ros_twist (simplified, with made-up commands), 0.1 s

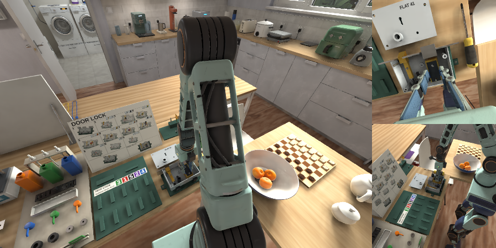R 370 -52 74, -1 0 -100, 13 -99 0, 34. Base. Camera -3 104 771, 67 -27 -69, -37 -93 0

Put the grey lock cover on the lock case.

twist: {linear: {x: 0.078, y: 0.027, z: 0.064}, angular: {x: 0.00, y: 0.00, z: 0.75}}
gripper: {position: 0.074}
cmd_vel: {linear: {x: 0.000, y: 0.000}, angular: {z: 0.00}}
